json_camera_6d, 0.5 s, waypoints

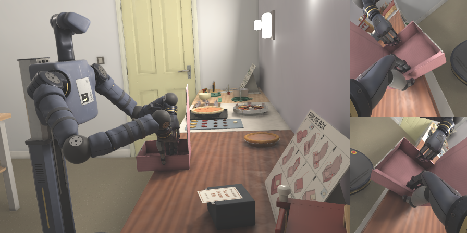R -44 179 1343, 6 98 21, 11 -22 97, 17, tips 16 31 124, 21 62 125, 4 62 125, -13 62 122, -27 64 109. L -30 131 1558, 6 97 22, 3 -22 98, 16, tips 16 -31 124, 21 -61 126, 4 -63 125, -13 -62 122, -28 -64 109. Base. Camera 1298, -7 -98 -21
{"right": {"position": [-0.044, 0.179, 1.343], "rotation": [-0.992, 0.037, 0.117, 0.106, -0.216, 0.971], "gripper": 0.017, "thumb": [0.016, 0.031, 0.124], "index": [0.021, 0.062, 0.125], "middle": [0.004, 0.062, 0.125], "ring": [-0.013, 0.062, 0.122], "little": [-0.027, 0.064, 0.109]}, "left": {"position": [-0.030, 0.131, 1.558], "rotation": [-0.997, 0.054, 0.046, 0.034, -0.218, 0.975], "gripper": 0.016, "thumb": [0.016, -0.031, 0.124], "index": [0.021, -0.061, 0.126], "middle": [0.004, -0.063, 0.125], "ring": [-0.013, -0.062, 0.122], "little": [-0.028, -0.064, 0.109]}, "base": [0.000, 0.000, 0.000]}

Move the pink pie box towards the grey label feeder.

{"right": {"position": [-0.044, 0.162, 1.339], "rotation": [-0.993, 0.039, 0.108, 0.097, -0.216, 0.972], "gripper": 0.005, "thumb": [0.015, 0.037, 0.124], "index": [0.021, 0.057, 0.125], "middle": [0.004, 0.057, 0.125], "ring": [-0.013, 0.059, 0.122], "little": [-0.027, 0.054, 0.109]}, "left": {"position": [-0.030, 0.112, 1.553], "rotation": [-0.997, 0.054, 0.046, 0.033, -0.218, 0.975], "gripper": 0.000, "thumb": [0.015, -0.037, 0.124], "index": [0.021, -0.056, 0.125], "middle": [0.004, -0.055, 0.125], "ring": [-0.013, -0.057, 0.121], "little": [-0.028, -0.054, 0.109]}, "base": [0.000, 0.000, 0.000]}
